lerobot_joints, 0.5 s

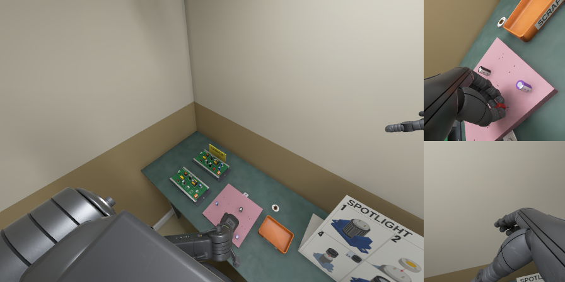R joints 142 62 -113 134 -111 68 -45, 480 -163 582, 46 58 -68, 77 -64 -1, 81, tips 13 -10 103, 18 89 104, 3 90 105, -11 90 102, -24 88 86. L joints -8 22 -52 110 -27 -69 47, 317 71 36, 3 19 -98, -98 20 1, 4, tips 12 -31 104, 20 -47 105, 5 -47 105, -8 -34 51, -17 -33 47. Torso joints 906. Base. Camera 122 38 757, 60 34 -72, 49 -87 0
{"right_j1.pos": 141.9, "right_j2.pos": 61.7, "right_j3.pos": -113.4, "right_j4.pos": 134.1, "right_j5.pos": -110.5, "right_j6.pos": 68.0, "right_j7.pos": -45.3, "right_grip.pos": 100, "right_thumb_x.pos": 12.6, "right_thumb_y.pos": -10.4, "right_thumb_z.pos": 103.3, "right_index_x.pos": 17.7, "right_index_y.pos": 89.0, "right_index_z.pos": 104.3, "right_middle_x.pos": 3.3, "right_middle_y.pos": 89.6, "right_middle_z.pos": 105.3, "right_ring_x.pos": -10.6, "right_ring_y.pos": 89.9, "right_ring_z.pos": 102.2, "right_little_x.pos": -23.7, "right_little_y.pos": 87.9, "right_little_z.pos": 85.8, "left_j1.pos": -8.1, "left_j2.pos": 22.0, "left_j3.pos": -52.0, "left_j4.pos": 109.9, "left_j5.pos": -27.4, "left_j6.pos": -68.7, "left_j7.pos": 46.8, "left_grip.pos": 5, "left_thumb_x.pos": 12.4, "left_thumb_y.pos": -30.8, "left_thumb_z.pos": 104.4, "left_index_x.pos": 19.9, "left_index_y.pos": -47.4, "left_index_z.pos": 105.5, "left_middle_x.pos": 5.4, "left_middle_y.pos": -47.4, "left_middle_z.pos": 105.4, "left_ring_x.pos": -7.9, "left_ring_y.pos": -33.7, "left_ring_z.pos": 51.3, "left_little_x.pos": -17.5, "left_little_y.pos": -33.1, "left_little_z.pos": 46.6, "t1.pos": 906.3, "forward.pos": 0.0, "left.pos": 0.0, "turn_left.pos": 0.0}

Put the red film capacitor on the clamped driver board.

{"right_j1.pos": 141.9, "right_j2.pos": 61.6, "right_j3.pos": -113.4, "right_j4.pos": 134.0, "right_j5.pos": -110.5, "right_j6.pos": 68.0, "right_j7.pos": -45.3, "right_grip.pos": 100, "right_thumb_x.pos": 12.5, "right_thumb_y.pos": -10.3, "right_thumb_z.pos": 103.3, "right_index_x.pos": 17.8, "right_index_y.pos": 89.0, "right_index_z.pos": 104.3, "right_middle_x.pos": 3.3, "right_middle_y.pos": 89.6, "right_middle_z.pos": 105.3, "right_ring_x.pos": -10.6, "right_ring_y.pos": 89.9, "right_ring_z.pos": 102.2, "right_little_x.pos": -23.7, "right_little_y.pos": 87.8, "right_little_z.pos": 85.8, "left_j1.pos": -4.7, "left_j2.pos": 36.0, "left_j3.pos": -51.4, "left_j4.pos": 122.1, "left_j5.pos": -12.1, "left_j6.pos": -64.8, "left_j7.pos": 35.1, "left_grip.pos": 0, "left_thumb_x.pos": 13.3, "left_thumb_y.pos": -39.4, "left_thumb_z.pos": 101.6, "left_index_x.pos": 19.0, "left_index_y.pos": -42.4, "left_index_z.pos": 103.7, "left_middle_x.pos": 5.1, "left_middle_y.pos": -42.7, "left_middle_z.pos": 103.4, "left_ring_x.pos": -7.9, "left_ring_y.pos": -33.6, "left_ring_z.pos": 49.3, "left_little_x.pos": -17.5, "left_little_y.pos": -33.1, "left_little_z.pos": 44.6, "t1.pos": 906.0, "forward.pos": -0.1, "left.pos": -0.1, "turn_left.pos": 0.0}
